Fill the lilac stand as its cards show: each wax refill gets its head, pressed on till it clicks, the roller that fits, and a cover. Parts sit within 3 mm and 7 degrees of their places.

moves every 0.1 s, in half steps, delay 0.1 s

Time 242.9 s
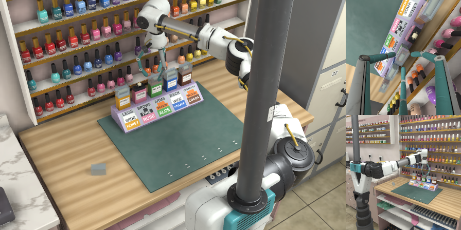C542 R491751586499600503446497584052t500468699i528516700m472516699e561684521

R469456432502508500500e510474499
R449482396502514500500e518478500
R435502370502518500500e514484499
R427518353500522500500
R426530349500522500500
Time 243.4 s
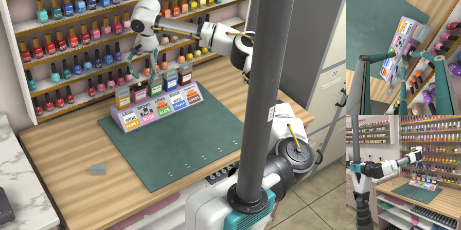C542 R481747566499600505455495589052t500468699i528516700m472516699e564679521

R426536347500522502500
R426542347500522502500e464504494
R426546349500522502500e455506491
R425548351500522502500e445508488
R427554353500520502500e433514485
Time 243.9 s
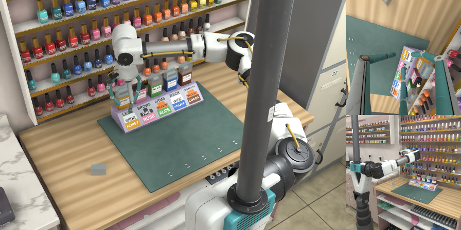C542 R465756534499600506470494595052t500468699i528516700m472516699e557679519

R429558356502520500500e430516480
R429562358502520502500e420518475
R430566360502520502500e417522471
R437568375500518502500
R447568392500516502500
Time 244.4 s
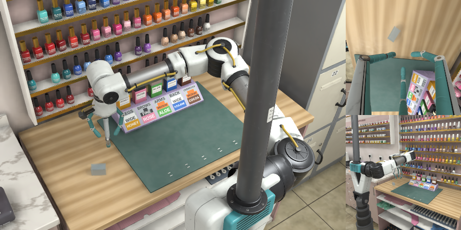C542 R450770505499600507484493598052t500468699i528516700m472516699e540683514

R464558424
R479544453500506502500
R490524479
R497510492
hold
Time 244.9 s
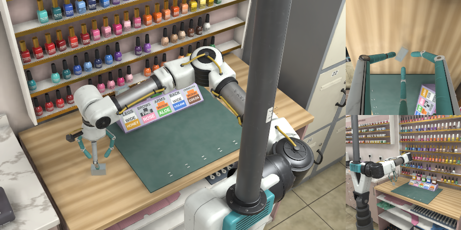C542 R445779494499600507489493599052t500468699i528516700m472516699e533688511

hold
hold
R500512500500502500500
R500528500
R500542500
R498544500500502500500
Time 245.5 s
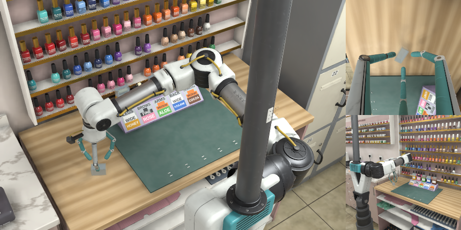C542 R445783495499600507490493599052t500468699i528516700m472516699e533690511

R500536498
R500524498t500503500i497499500m502499501
R500512498t500508500i493496500m506496501
Rt500512500i490494500m510494500
Rt500505499i494496498m507496498
